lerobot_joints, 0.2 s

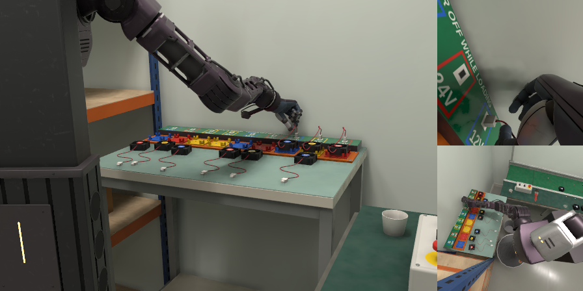R joints 15 41 0 67 -8 -50 17, 479 -582 54, -11 -59 -80, 91 -38 15, 10, tips 14 23 91, 15 55 92, 5 36 60, -8 34 52, -18 33 47. Torso joints 731. Base. Camera -962 -442 379, 97 7 -25, 6 -100 -3
{"j1.pos": 15.1, "j2.pos": 41.1, "j3.pos": -0.4, "j4.pos": 67.1, "j5.pos": -8.1, "j6.pos": -49.8, "j7.pos": 17.4, "grip.pos": 12, "thumb_x.pos": 14.2, "thumb_y.pos": 23.4, "thumb_z.pos": 90.7, "index_x.pos": 14.7, "index_y.pos": 55.0, "index_z.pos": 91.7, "middle_x.pos": 5.5, "middle_y.pos": 36.4, "middle_z.pos": 60.3, "ring_x.pos": -8.1, "ring_y.pos": 34.4, "ring_z.pos": 52.2, "little_x.pos": -18.0, "little_y.pos": 33.5, "little_z.pos": 47.4, "t1.pos": 731.1, "forward.pos": 0.0, "left.pos": 0.0, "turn_left.pos": 0.0}

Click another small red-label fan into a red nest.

{"j1.pos": 12.9, "j2.pos": 43.4, "j3.pos": 2.3, "j4.pos": 73.8, "j5.pos": 1.4, "j6.pos": -54.9, "j7.pos": 14.3, "grip.pos": 10, "thumb_x.pos": 14.3, "thumb_y.pos": 24.1, "thumb_z.pos": 90.7, "index_x.pos": 14.6, "index_y.pos": 53.9, "index_z.pos": 91.7, "middle_x.pos": 5.5, "middle_y.pos": 36.4, "middle_z.pos": 61.7, "ring_x.pos": -8.1, "ring_y.pos": 34.4, "ring_z.pos": 53.9, "little_x.pos": -18.1, "little_y.pos": 33.5, "little_z.pos": 48.1, "t1.pos": 731.2, "forward.pos": 0.0, "left.pos": 0.1, "turn_left.pos": 0.0}
